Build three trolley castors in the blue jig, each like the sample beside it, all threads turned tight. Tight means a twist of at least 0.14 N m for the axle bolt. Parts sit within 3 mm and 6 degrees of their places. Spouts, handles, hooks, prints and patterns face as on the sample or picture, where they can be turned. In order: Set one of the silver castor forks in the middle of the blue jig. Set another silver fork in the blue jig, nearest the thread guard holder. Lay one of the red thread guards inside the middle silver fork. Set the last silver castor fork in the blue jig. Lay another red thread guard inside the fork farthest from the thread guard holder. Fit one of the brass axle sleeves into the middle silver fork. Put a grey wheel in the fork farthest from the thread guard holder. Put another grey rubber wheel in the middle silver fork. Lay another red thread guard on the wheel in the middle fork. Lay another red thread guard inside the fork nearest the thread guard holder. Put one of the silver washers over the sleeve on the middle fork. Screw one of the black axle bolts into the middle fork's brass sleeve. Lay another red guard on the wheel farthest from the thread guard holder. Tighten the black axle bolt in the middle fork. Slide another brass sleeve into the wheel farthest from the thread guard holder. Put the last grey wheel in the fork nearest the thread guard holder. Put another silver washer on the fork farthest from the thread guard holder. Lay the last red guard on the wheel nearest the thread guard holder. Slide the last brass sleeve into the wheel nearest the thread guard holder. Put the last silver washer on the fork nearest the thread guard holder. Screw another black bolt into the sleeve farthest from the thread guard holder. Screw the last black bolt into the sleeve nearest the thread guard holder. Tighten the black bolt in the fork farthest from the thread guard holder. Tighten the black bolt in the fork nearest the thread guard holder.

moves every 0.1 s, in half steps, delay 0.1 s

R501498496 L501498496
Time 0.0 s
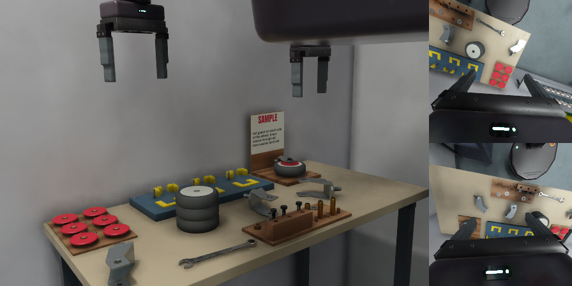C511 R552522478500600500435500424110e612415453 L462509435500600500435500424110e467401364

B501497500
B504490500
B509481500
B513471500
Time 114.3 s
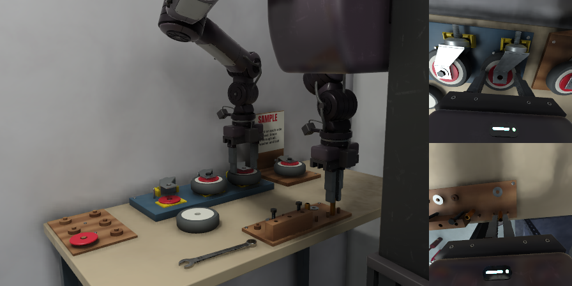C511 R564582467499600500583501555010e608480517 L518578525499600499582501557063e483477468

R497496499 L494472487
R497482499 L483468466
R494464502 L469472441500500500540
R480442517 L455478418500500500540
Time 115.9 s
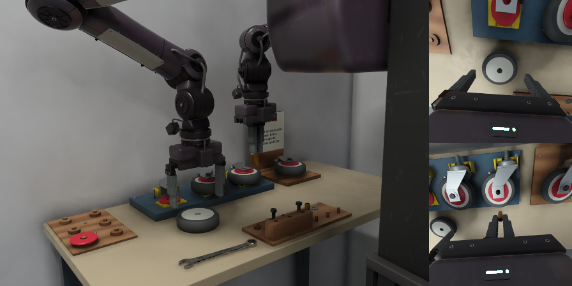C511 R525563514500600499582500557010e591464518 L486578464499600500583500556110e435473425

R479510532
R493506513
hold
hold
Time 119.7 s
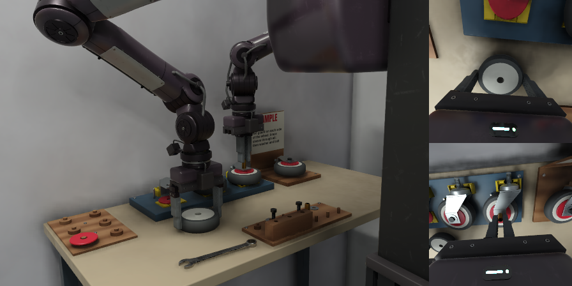C511 R518572524500600500582500557010e584469516 L486590463499600500583501556096e437479427

L499466503e494478500
L495458510e494474502
Re493496498 L488456521500498500500e496476501
L476472537e500480508
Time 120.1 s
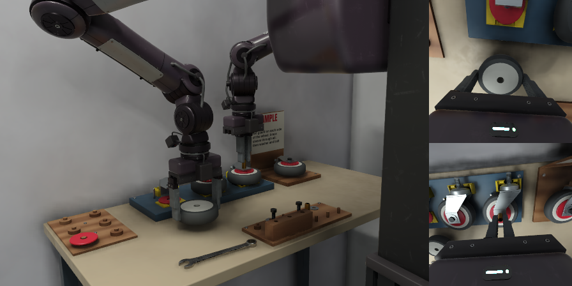C511 R518572524500600500582500557010e584469516 L486586464500600500583500556096e436475426

L469494549
L472504544
L480504531
L492502513
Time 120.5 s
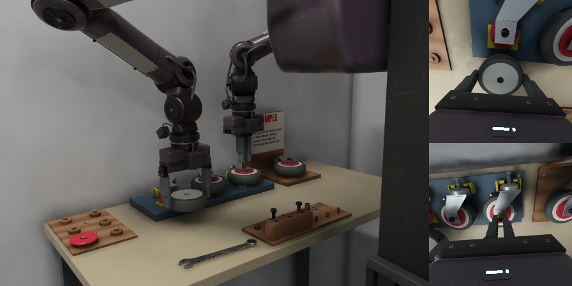C511 R518572524500600500582500557010e584468516 L479582474500600500582500557096e436473428

hold
hold
hold
L502498499
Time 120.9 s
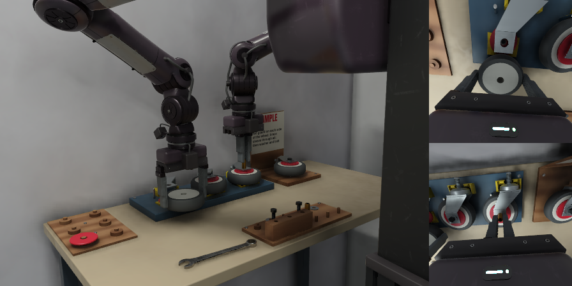C511 R518572524500600500582500557010e584468516 L478582475500600500582500557096e436473429

hold
L501498502
L498500507
L492500513
L486500521
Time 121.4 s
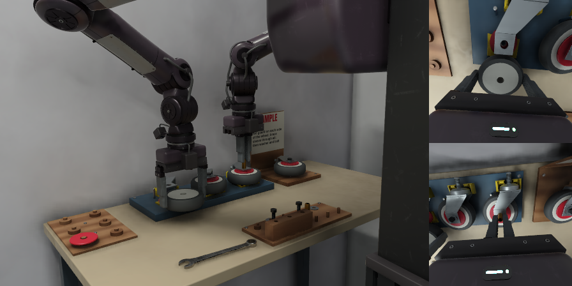C511 R518572524500600500582500557010e584468516 L477583476500600500582500557096e437473429

L480498531
L477496539
R502504499 L473496542
R502514499 L474498537
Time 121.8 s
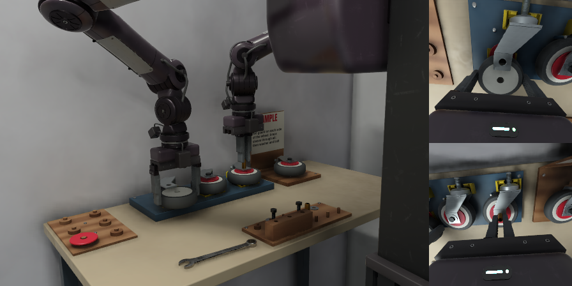C511 R518572524500600500582500557010e584468516 L473583483500600500582500557096e438473432

R503520497 L482498529
R503518497 L489500518
R503510497500500500510 L496502508500500500510
R503502497500500500508 L500502500500500500508
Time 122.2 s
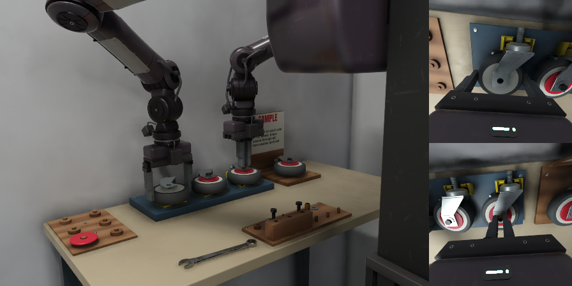C511 R518576524500600500582500557010e583470516 L468583490500600500582500557096e439473435

hold
hold
hold
hold
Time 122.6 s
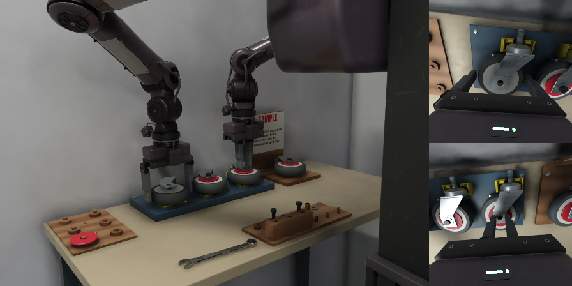C511 R518576524500600500582500557020e583471515 L468584490500600500582500557106e440473435

R503492497 L504490499
R506480494 L504474499
R520476477 L498460494
R539480452 L491452486
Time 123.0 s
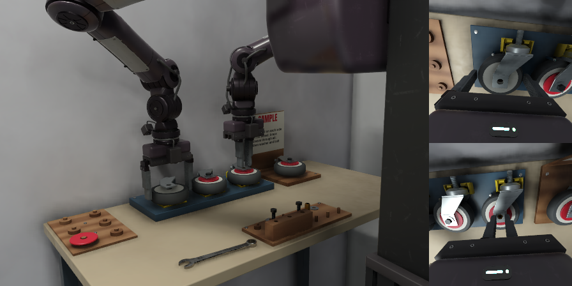C511 R518574524500600500582500557018e584470516 L468582490500600500582500557104e439472434

R559486429500500500514 L477456465500500500464
R573492412 L457468442e471474442
R577496405 L439480420
R578500402e547504504 L430488411
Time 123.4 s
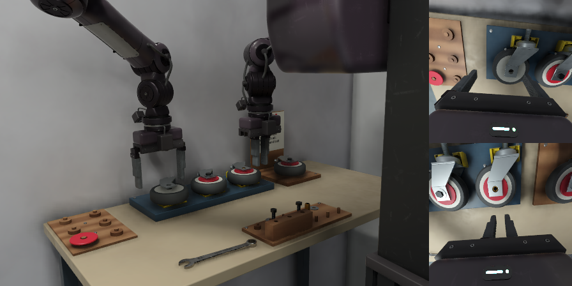C511 R530571510500600500582500557018e596468519 L462573483500600500582500557104e434467425

R578508402e540506502 L426494406
R577518405e534516500 L424500406
R570534415 L428506410
R556552432 L429514409
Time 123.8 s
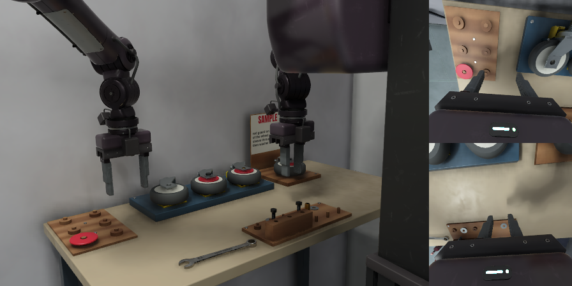C511 R545572491500600500582500557032e605470519 L447571465500600500582500557071e429464401

R539556456 L434528418
R521548479 L447544433
R508530493 L465546454
R502512499 L483538478
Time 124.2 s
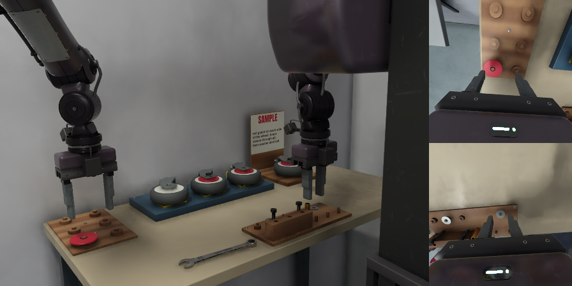C511 R556584478500600500582500557032e607479518 L431578445500600500582500557068e430465384

L498526492
L503510497
hold
hold
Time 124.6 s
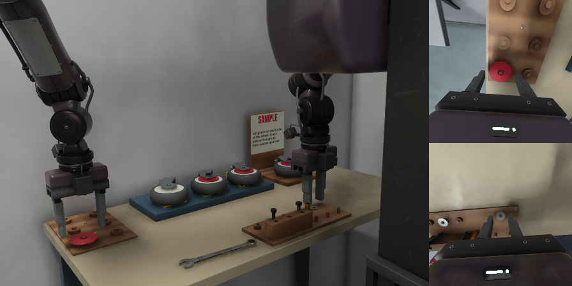C511 R556586478500600500582500557032e607480517 L428584442500600500582500557068e430467385

hold
hold
R502510499 L503508501
R504522499 L503520501
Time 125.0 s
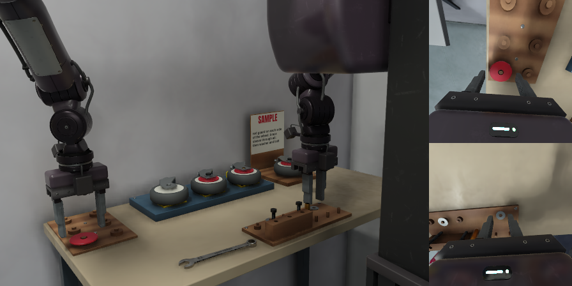C511 R556586478500600500582500557032e607480517 L428584442500600500582500557068e430467384

R504522499 L504520499
R502516499500500500486 L504514499500500500483
R501508497 L502506499
hold
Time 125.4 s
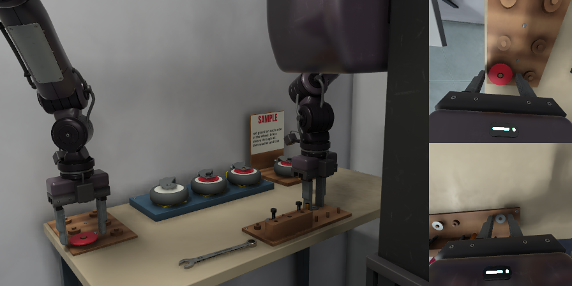C511 R556590478500600499582500557032e607482517 L428589442500600500582500557068e429468387

L502498499
hold
hold
R502500499 L502496499
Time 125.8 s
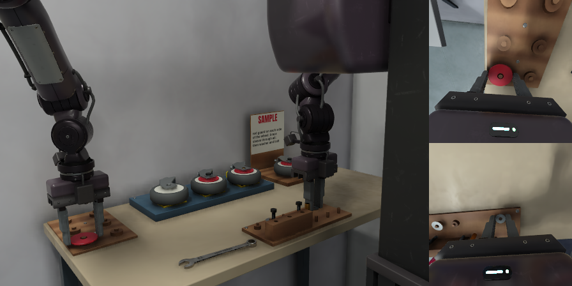C511 R556590477500600500582500557022e606482517 L428589442500600500582500557056e429468387

R503484501 L504484499501500502495
R499462504 L507466502
R492434513e501456510 L525450513
R479414527e497442511 L548442525
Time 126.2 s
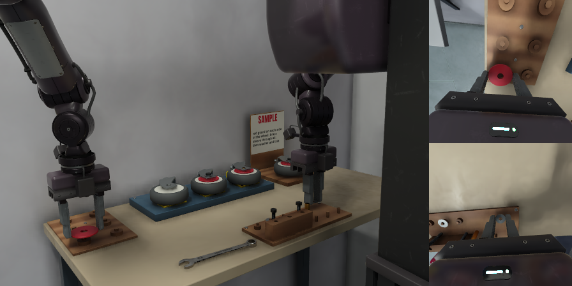C511 R555585478500600499582500557022e607480517 L429584443499600500582500557055e430467385

R460416552e490440509 L575452544
R442434575 L596468558
R429458589 L604482564
R425478595 L604492566
